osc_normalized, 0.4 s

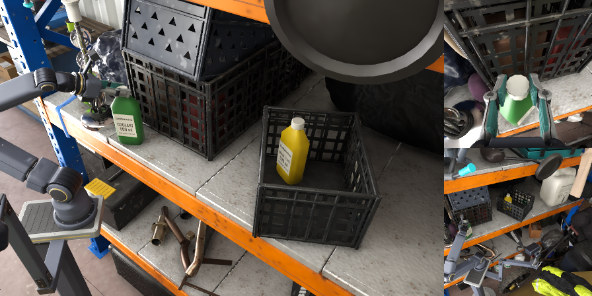R 296 202 1324, 76 46 -47, 52 -86 0, 35. Camera 483 -791 1911, 10 75 -65, 99 -12 1

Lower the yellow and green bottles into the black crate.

[0.006, -0.008, 0.038, 0.000, 0.000, 0.000, 1.00]
